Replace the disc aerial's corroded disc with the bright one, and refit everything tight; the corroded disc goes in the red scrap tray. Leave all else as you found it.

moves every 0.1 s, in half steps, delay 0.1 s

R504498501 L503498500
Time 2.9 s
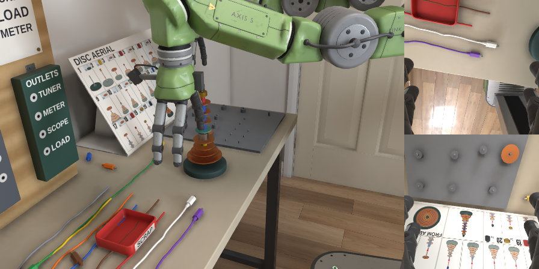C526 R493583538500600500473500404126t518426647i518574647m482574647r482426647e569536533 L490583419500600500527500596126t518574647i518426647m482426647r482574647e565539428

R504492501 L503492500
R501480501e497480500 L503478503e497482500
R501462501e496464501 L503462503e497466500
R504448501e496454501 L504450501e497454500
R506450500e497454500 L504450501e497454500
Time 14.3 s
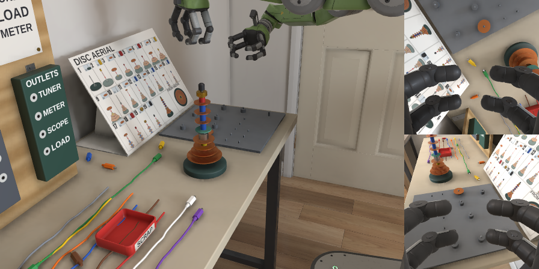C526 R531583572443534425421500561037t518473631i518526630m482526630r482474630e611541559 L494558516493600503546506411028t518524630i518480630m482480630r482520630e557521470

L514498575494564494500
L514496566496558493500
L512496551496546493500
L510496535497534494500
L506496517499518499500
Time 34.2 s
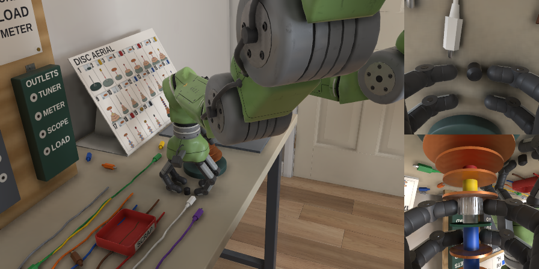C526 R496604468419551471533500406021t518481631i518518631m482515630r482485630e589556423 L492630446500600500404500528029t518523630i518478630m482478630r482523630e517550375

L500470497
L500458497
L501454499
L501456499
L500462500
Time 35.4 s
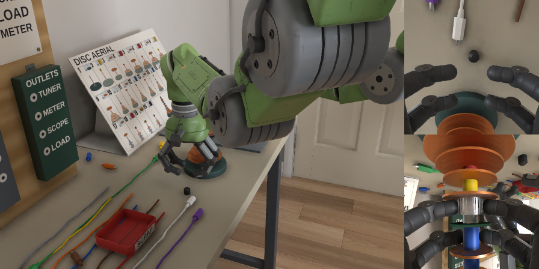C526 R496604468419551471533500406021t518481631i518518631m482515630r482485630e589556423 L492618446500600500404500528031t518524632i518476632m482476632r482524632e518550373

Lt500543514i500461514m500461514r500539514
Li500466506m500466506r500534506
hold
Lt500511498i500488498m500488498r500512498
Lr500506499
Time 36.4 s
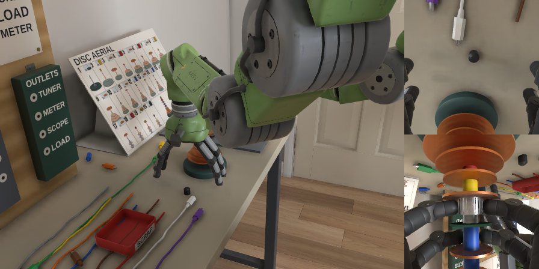C526 R496604468419551471533500406021t518481631i518518631m482515630r482485630e589556423 L492618446500600500404500528126t519573647i518427647m482427646r482573647e518550373

L503434497500522500500t500491500i500511500m500512500r500489500
L506416494500538500500t500494500i500511500m500512500r500489500
L507404493500552500500i500512500m500512500r500489500
L507398490499560499500t500496500i500512500m500512500r500489500
L506396491499562499500t500494500i500512500m500512500r500489500
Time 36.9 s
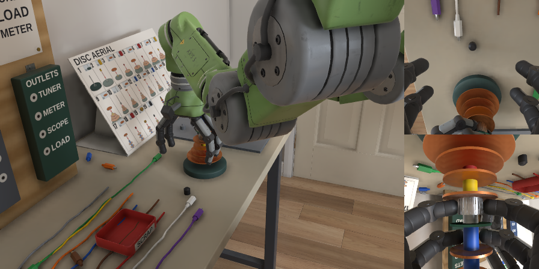C526 R496604468419551471533500406021t518481631i518518631m482515630r482485630e589556423 L493598445499600501417499555093t519557647i518447647m482448647r482554647e518547373

L506396494499562499500t500493500i500512500m500512500r500489500
L508398497499566499500t500492500i500512500m500512500r500489500
Re497500503 L511402505500568500500t500491500i500512500m500512500r500489500e498438520
Re497502503 L514414514500570500500t500491500i500512500m500512500r500488500e500428523
Re497502503 L517426525497570500500t500491500i500512500m500512500r500488500e501430531
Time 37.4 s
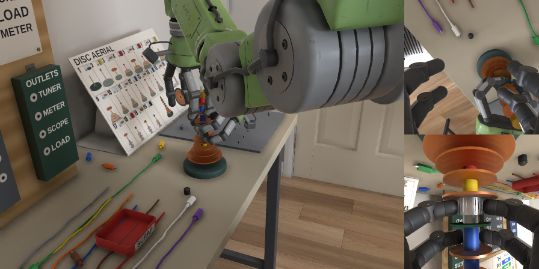C526 R496604468419551471533500406021t518481631i518518631m482515630r482485630e589556423 L494574445500600501456499590067t519547647i518463647m482464647r482539647e518538376

Re499502501 L523448542497568500500t500490500i500505500m500505500r500488500e502442544
L528466560500568500500t500488500i500506500m500505500r500494500e501454554
Re496496504 L529488570501564499500t500488500i500504500m500503500r500495500e505464558
L531500572503556500500t500499499i500503499r500496499e507474556
Re496494504 L525510560503544500500t500496499i500509498m500509498r500490498e505488549
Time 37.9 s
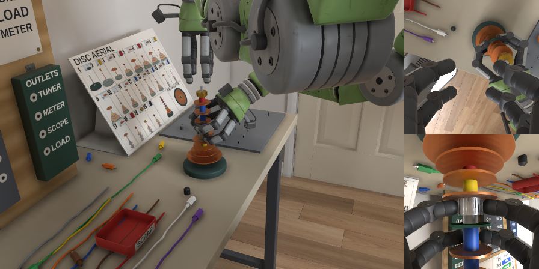C526 R496604468419552471533500406021t518481631i518518631m482515630r482485630e589557423 L500562458500600499517501599039t519530647i518475647m482475647r482526647e519523387

L518518542503532500500t500496500i500501500m500501500r500499500
L509526522503518500500t500496500
L503532506r500503501
L500520497t500498500r500502500
hold
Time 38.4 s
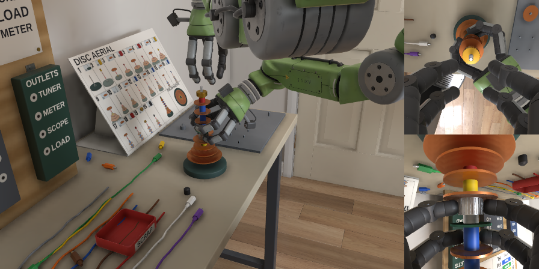C526 R496604468419551471533500406021t518481631i518518631m482515630r482485630e589556423 L504568469500600499541501591032t519526646i518477646m482477646r482523647e520523395

hold
hold
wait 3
L499496496
hold
hold
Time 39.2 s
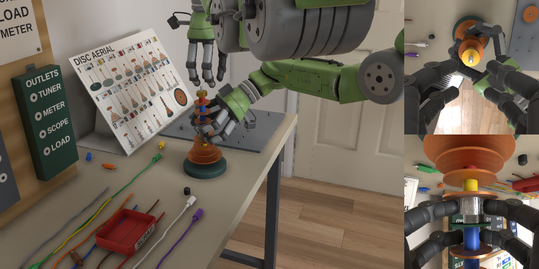C526 R496604468419551471533500406021t518481631i518518631m482515630r482485630e589556423 L504568469500600500541500591031t519524646i518477647m482477647r482524647e520523394

L501502496
L501514496
L500526494
L498530493
L500528494
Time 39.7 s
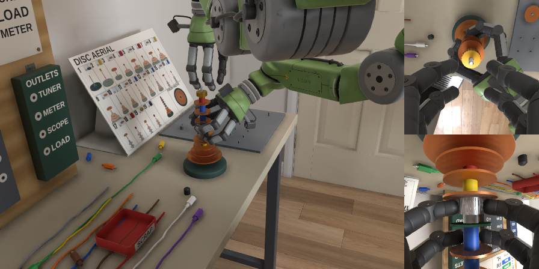C526 R496604468419551471533500406021t518481631i518518631m482515630r482485630e589556423 L504572468500600500541500591031t519524646i518477647m482477647r482524647e520526394

L500524494
L501520496
L500512497
hold
hold
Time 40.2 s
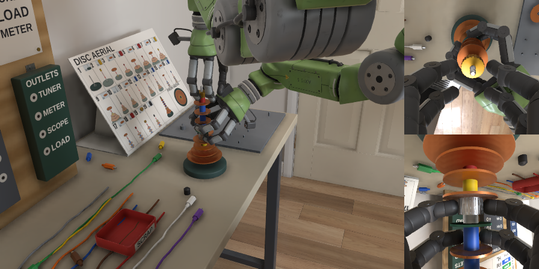C526 R496604468419551471533500406021t518481631i518518631m482515630r482485630e589556423 L504578468500600500541500591031t519524646i518477647m482477647r482524647e520528393

hold
Rt500505498i500492497m500495497r500505498
Rt500510494i500484492m500487492r500513493
Rt500516490i500476485m500479486r500520487
Rt500517490i500475484r500518489
Rt500517491i500475486m500486493
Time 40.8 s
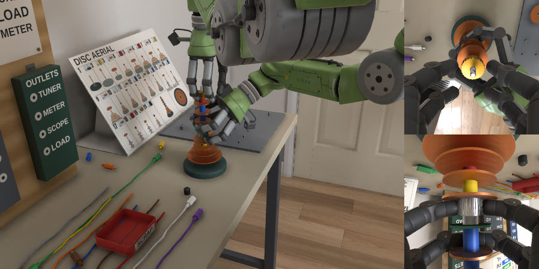C526 R496604468419552471533500406018t518483630i518516630m482506625r482494626e589556423 L504578468500600500541500591031t519524646i518477647m482477647r482524647e520528393

Rt500515492i500477487m500489494r500512493
Rt500514493i500479489m500490495r500510495
Rt500512494i500481491m500493497r500507496
Rt500510495i500484493m500496498r500504498
Rt500507496i500488495m500499499r500501499 Lt500495500i500505500m500505500r500495500
Rt500506497i500490496m500501500r500499500
Rt500505498i500491497m500502501r500498501 Lt500495500i500505500m500505500r500495500
Ri500492497m500503501r500498501 Lt500501500i500505500m500505500r500495500
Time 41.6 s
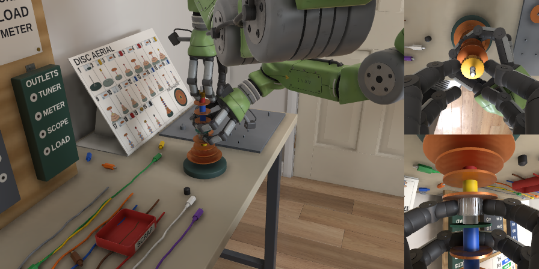C526 R496604468419551471533500406019t518482631i518517631m482507627r482493628e589556423 L504578468500600500541500591024t519520647i518480647m482481647r482520647e520528393

Lt500501500i500501500m500505500r500495500
Lm500505500r500495500
Rt500504498i500494498r500498501 Lm500505500r500495500
Ri500493498r500498500 Lm500505500r500495500
Rt500505498r500499500 Lm500505500r500495500
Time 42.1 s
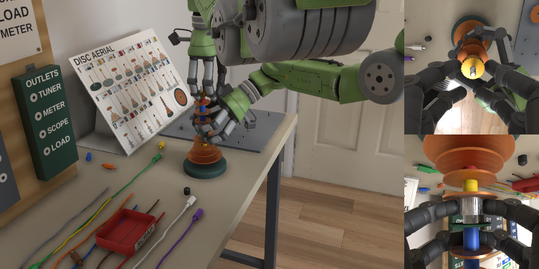C526 R496604468419551471533500406019t518482631i518517631m482509628r482491629e589556423 L504578468500600500541500591025t519521647i518481647m482488647r482513647e520528393

Ri500492497m500499500r500501499 Lm500505500r500495500
Rt500506497i500491496m500498499r500502498 Lm500505500r500495500
Lm500505500r500495500
Lt500493498i500511497m500508496r500492496
Lt500481493i500527488m500524486r500476486
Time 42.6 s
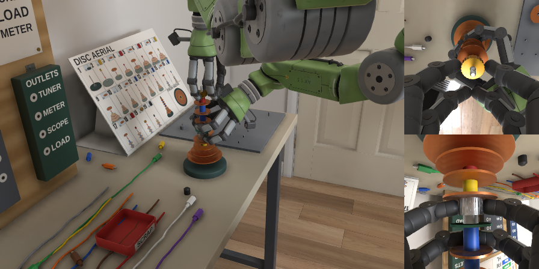C526 R496604468419551471533500406019t518482631i518517631m482508628r482491628e589556423 L504578468500600500541500591024t519521647i518481647m482493647r482507647e520528393

Ri500490496r500502499 Lt500471486i500540476m500536473r500464473
Rm500498498 Lt500470484i500542473m500538470r500462471
Rt500507497i500489495m500497498r500503498 L503498497500494500500t500469483i500542473r500462471
Rt500508497i500488495m500496498r500504498 L504496499500484500500
Ri500487495m500496498 L503496500500470500500t500470484
